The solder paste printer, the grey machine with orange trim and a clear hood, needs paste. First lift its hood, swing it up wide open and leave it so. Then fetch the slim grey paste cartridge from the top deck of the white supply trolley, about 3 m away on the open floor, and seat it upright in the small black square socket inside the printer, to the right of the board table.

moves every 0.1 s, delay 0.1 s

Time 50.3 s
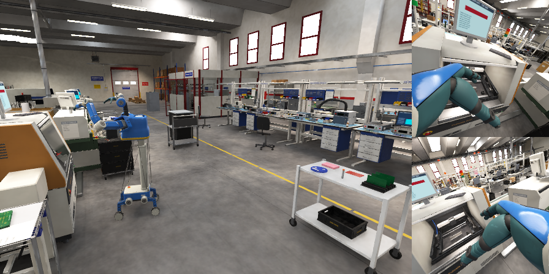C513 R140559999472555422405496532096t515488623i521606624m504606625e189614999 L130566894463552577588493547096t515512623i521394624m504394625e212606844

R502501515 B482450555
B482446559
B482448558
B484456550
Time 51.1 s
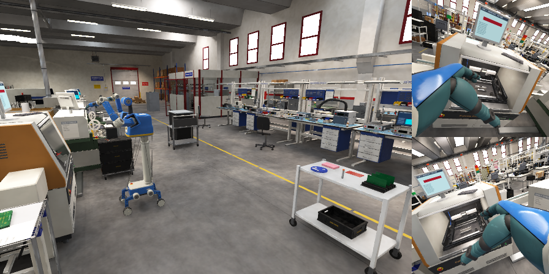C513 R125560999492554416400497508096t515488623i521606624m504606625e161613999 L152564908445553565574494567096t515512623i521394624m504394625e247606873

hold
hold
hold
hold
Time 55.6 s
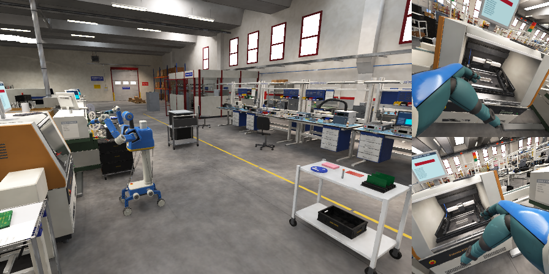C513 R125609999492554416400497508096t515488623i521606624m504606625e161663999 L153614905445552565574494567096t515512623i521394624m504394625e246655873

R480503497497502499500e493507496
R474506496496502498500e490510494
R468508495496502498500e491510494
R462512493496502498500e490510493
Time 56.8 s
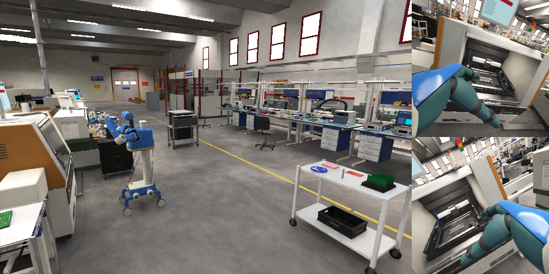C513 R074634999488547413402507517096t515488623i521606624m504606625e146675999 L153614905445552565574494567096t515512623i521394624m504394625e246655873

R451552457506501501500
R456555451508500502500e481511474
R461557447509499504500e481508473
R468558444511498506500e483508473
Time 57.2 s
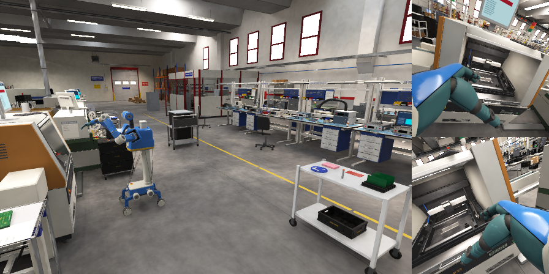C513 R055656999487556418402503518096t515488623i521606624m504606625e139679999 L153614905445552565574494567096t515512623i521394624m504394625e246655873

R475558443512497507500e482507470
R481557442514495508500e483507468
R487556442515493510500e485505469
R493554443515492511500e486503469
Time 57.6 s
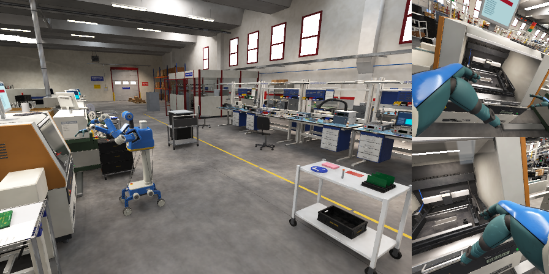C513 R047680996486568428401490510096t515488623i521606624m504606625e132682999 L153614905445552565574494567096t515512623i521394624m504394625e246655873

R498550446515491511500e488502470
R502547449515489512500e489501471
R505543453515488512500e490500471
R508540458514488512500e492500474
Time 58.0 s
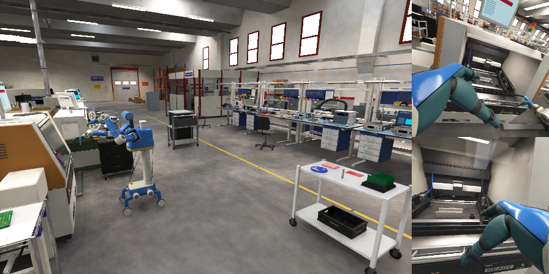C513 R046700976483579442404474492096t515488623i521606624m504606625e128682999 L154614905445552565574494567096t515512623i521394624m504394625e246655873

R510535462513489512500e493497476
R511532467512489511500e494497478
R510527472511489510500e495497479
R510524477510490509500e496498482
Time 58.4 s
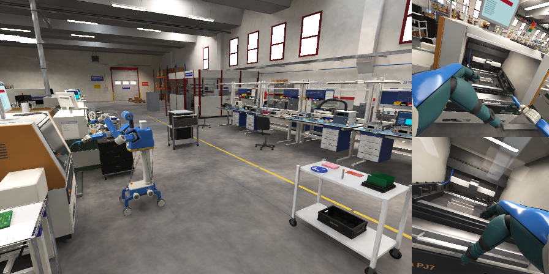C513 R050713963479586453411463473096t515488623i521606624m504606625e126681999 L154614905445552565574494567096t515512623i521394624m504394625e246655873

R509519481509491508500e497498484
R508516486507493507500e498498488
R506511489505494505500e498498489
R505508493504496503500e499499492
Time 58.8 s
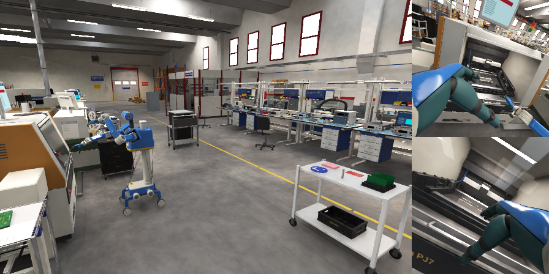C513 R052721956475588459419458459096t515488623i521606624m504606625e125680999 L154614905445552565574494567096t515512623i521394624m504394625e246655873

R503503497502498502500e499499495
hold
hold
R500498501500500500500
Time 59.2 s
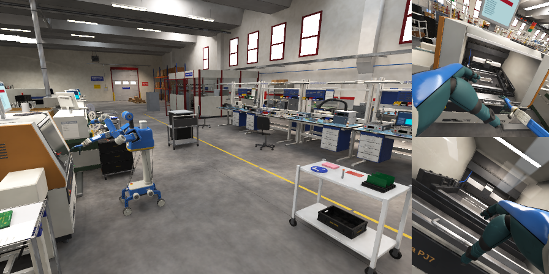C513 R053722955474588461420458457096t515488623i521606624m504606625e125680999 L154614905445552565574494567096t515512623i521394624m504394625e246655873

hold
Rt500501500i500499500m500499500
R500502499t500512501i500488501m500488500 L502495496500498501500
R499507496t500512501i500486501 L505490488499496502500
R497515491t500514501i500487500m500488500 L509482475499492504500
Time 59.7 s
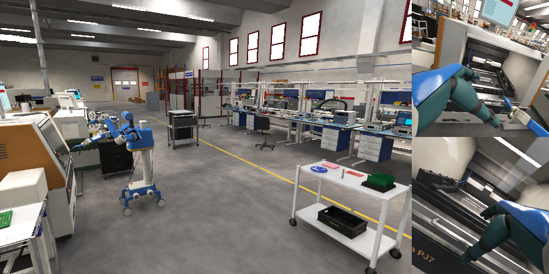C513 R053723955474588461420458457089t515495624i521598625m504599625e125681999 L154613904444552565573495568096t515512623i521394624m504394625e247654873

R495522486t500513500i500488500m500488500 L513475464499489506500
R493527484t500512500i500488500m500488500 L517471458499487507500
R493529483t500512500i500488500m500488500 L520470457498486507500
R493528485t500511500i500488500m500488500 L523470458498486507500
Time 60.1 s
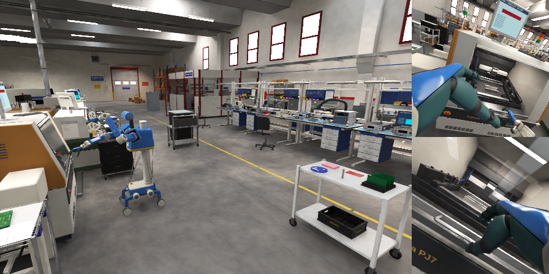C513 R050732950475588461420458457058t515510624i521582625m504584625e125687999 L158604889431548555563501578096t515512623i521394624m504394625e253651873

R494525487t500510500i500489500m500488500 L525469459498486507500
R495519491t500509500i500495500m500495500 L528470461498487507500
R496515493t500502500i500497500m500495500 L529470463498487507500
R497512495t500503500 L531472465498487507500
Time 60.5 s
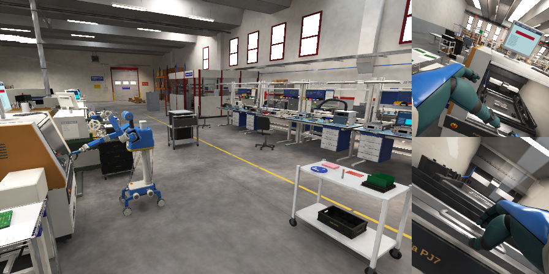C513 R048742944475588461420458457035t515522625i521571625m504573625e128691999 L168592872419542540547508588096t515512623i521394624m504394625e260647874

R497511496t500503499i500496499 L532472467498487507500
R497509497t501510498i500493499m500496499 L528477474498489506500
R497508497t500503500i500498500m500498500 L521482483499492504500
R499505498t500498501i500503501m499500500 L511490492
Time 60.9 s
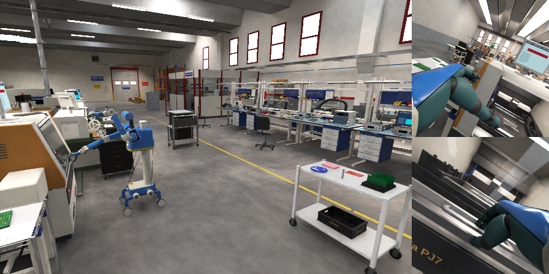C513 R046747942475588461420458457024t516528623i521565625m504569625e129693999 L179583859410536525532514594096t515512623i521394624m504394625e266645875

Rm500502501 L504495498500498501500
Rm500503501
Rt500502500i500498500m500501501
Rt500506500i500494500m500497501
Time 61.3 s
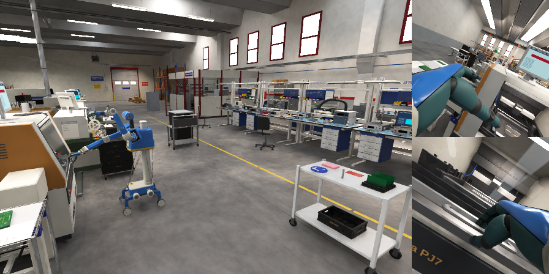C513 R046747942474588460420457457029t515525625i521569626m504567625e129693999 L181581857409534523529514595096t515512623i521394624m504394625e266644875

Rt500506500i500494500m500497501
Rt500506500i500494500m500496500
Rt500505500i500494500m500495500
Rt500505500i500494500m500495500
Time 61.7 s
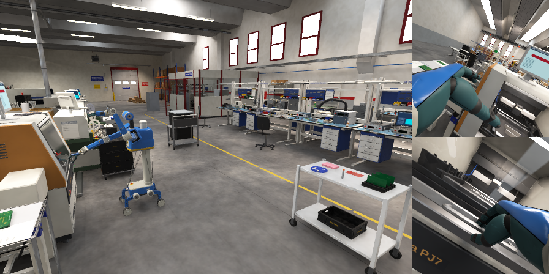C513 R046748942474588461420457457016t515531625i521562626m504562625e130693999 L181581857409534523529514595096t515512623i521394624m504394625e266644875

R501498501t500505500i500493500 L501498502
Rt500505500i500493500m500495500
Rt500505499i500493499m500495500
Rt500505500i500495499m500495500
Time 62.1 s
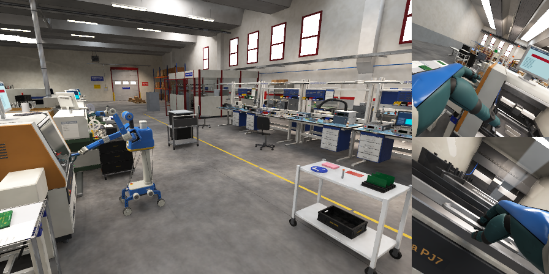C513 R046748942474588461420458457003t516537625i521554626m504556625e129693999 L181581857409534523529514595096t515512623i521394624m504394625e266644875

Rt500505500m500495500
Rt500502500i500499500m500500499
Rt501515493i499489495m500496497
Rt503528485i498480490m500492495
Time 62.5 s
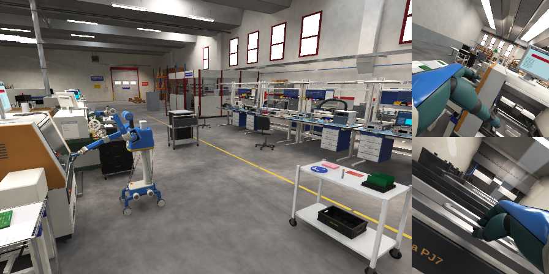C513 R046748942474588461420458457000t515540625i521552626m504552625e129693999 L181581857409534523529514595096t515512623i521394624m504394625e266644875

Rt505535479i497475485m501489494
Rt506533481m501492496
Ri497476486
hold
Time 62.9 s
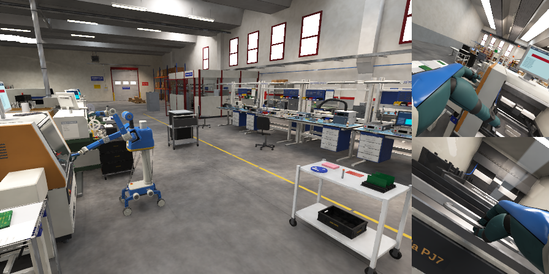C513 R046748942474588461420458457000t515544623i521549624m505548622e130693999 L181581857409535523529514595096t515512623i521394624m504394625e266644875

L501498503
Rm500493496 L501497505
L501496505
L501497504
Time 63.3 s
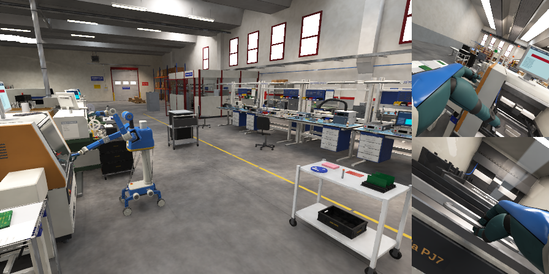C513 R046748942474588461420458457000t515544623i522549625m506547622e130693999 L181581857409534523529514595096t515512623i521394624m504394625e266644875

hold
Ri497476486
hold
R501496502
R504495503i497475486
R508493505500499499500
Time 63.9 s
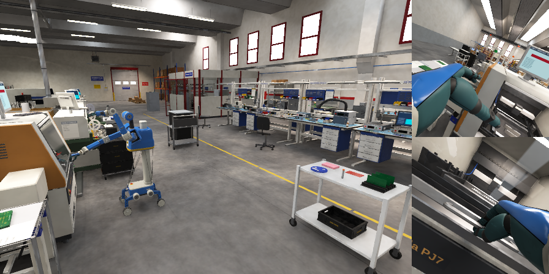C513 R046748942474588461420458457000t515544623i521550625m506547622e130694999 L181581858409534523529514595096t515512623i521394624m504394625e266644875

R514490509501499498500t506531482
R523485513501500498500t505531481
R533479518501500497500e494494540
R540474522502499497500e494489544
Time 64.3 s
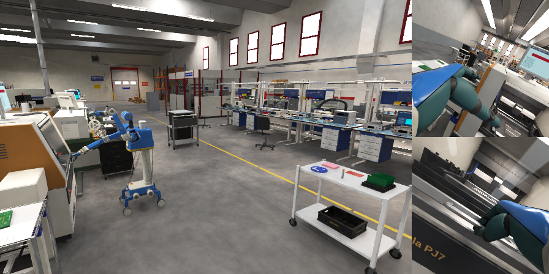C513 R050747944477590462419461457000t516546622i522552626m506548622e128693999 L179582857409535523529513595096t515512623i521394624m504394625e266644875

R544469524502499496500e495484545
R547465526503499495500t505530482e496480544
R550461527503500494500
R551457528503499494500
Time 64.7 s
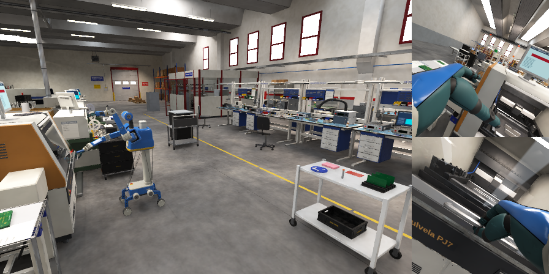C513 R065738953483593466417468455000t516546622i522552626m506548622e126686999 L179581857409535523529514595096t515512623i521394624m504394625e267644875

R551454527502499495500
R549452526502499496500
R547450525502499496500e503469529
R546448524502499496500e504467527
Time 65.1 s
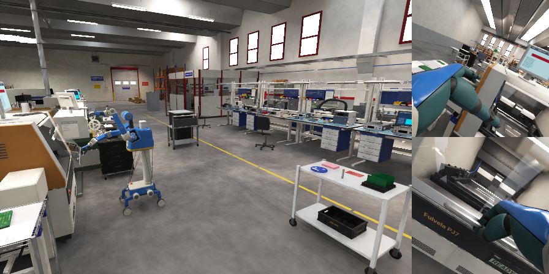C513 R083724962490595470414476454000t516546622i522552626m506548622e127677999 L180581857409535523529514595096t515512623i521394624m504394625e267644875

R545445524501499497500e505466524
R544442523501499498500e506468523
R542440522500499498500e507468518
R540439521500499499500e508467516
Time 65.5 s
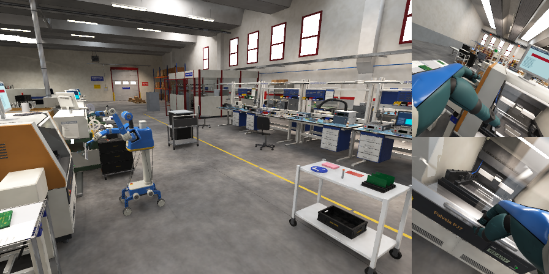C513 R098708970495596473413482453000t516546622i522552626m506548622e129666999 L179581857409535523529514595096t515512623i521394624m504394625e267644875

R538437520e509467514
R536435519500499500500e509468512
R534433518e510467511
R533424518
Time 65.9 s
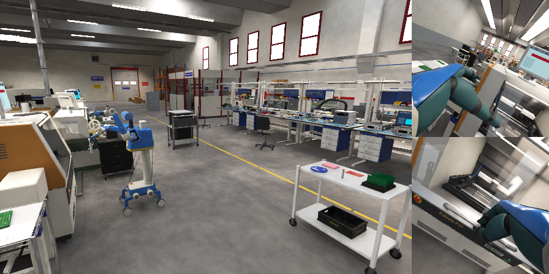C513 R111689977497597475413485453000t516545622i522553626m506547622e132654999 L179581857409535523529514595096t515512623i521394624m504394625e267644875

R530422517498500502500
R528423515498500503500
R524427513498500504500t505533481i497474486
R521427511497499504500
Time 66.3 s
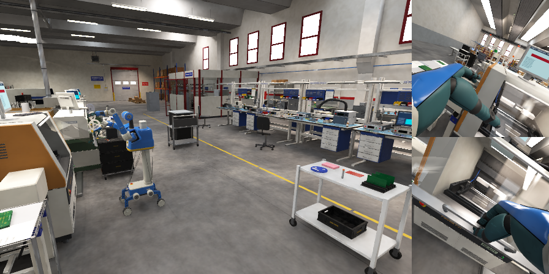C513 R121665983496597475413484453000t516543623i521552626m506546622e136643999 L180581858409535523529514595096t515512623i521394624m504394625e267644875

R519425510497499505500
R517424509497500505500e504476495
R515424508496500506500e504475491
R512425506496500506500e503476489
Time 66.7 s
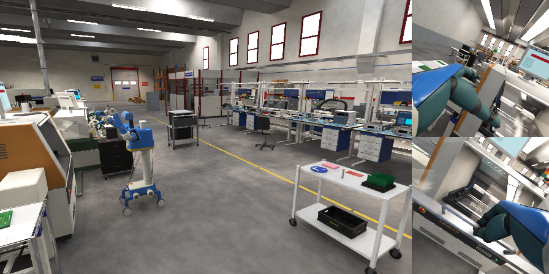C513 R128642987491596473414478453000t516543623i521552626m506546622e138635999 L180581858409535523529514595096t515512623i521394624m504394625e266644875

R510425505496500507500e502477487
R508424504495500508500e502477484
R505425503495500508500e503476482
R503425502495501508500
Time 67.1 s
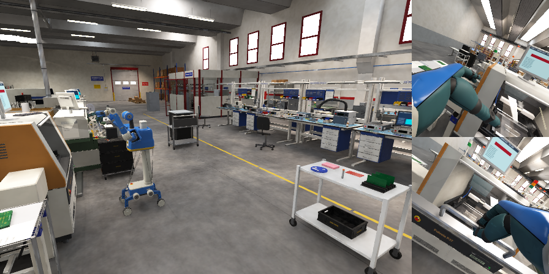C513 R131617989483593468417469454000t516542623i521551625m506546622e139626999 L180581858409535523529514595096t515512623i521394624m504394625e266644875

R501427500495501508500
R499428499495500509500
R497428498495500509500
R495428497495500509500
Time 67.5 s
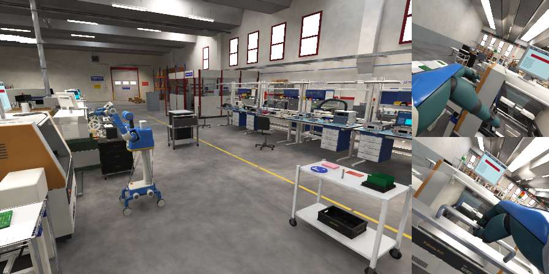C513 R131593988473589464420459456000t516542623i521551625m506546622e142616999 L180581858409535523529514595096t515512623i521394624m504394625e266644875

R493429496494500509500
R491430495494500510500e514478480
R488431494494500510500e516477479
R487432493495501510500e517478476
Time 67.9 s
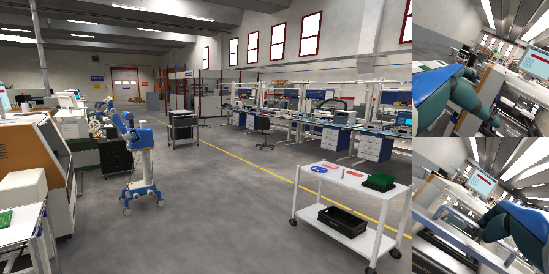C513 R127569986464584459426447459000t516541623i521550625m506545621e147606999 L180581858409535523529514595096t515512623i521394624m504394625e266644875

R485433492495501510500e523472469
R484435491495501510500
R484441492495501510500
R485448492495500509500
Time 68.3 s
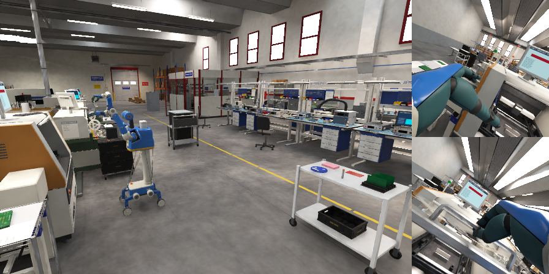C513 R121546983454576455432437463000t516541623i521549625m506545621e155597999 L180581858409535523529514595096t515512623i521394624m504394625e266644875

R487455494496500508500
R490463495496500506500
R493473497497500505500
R496481498498500504500
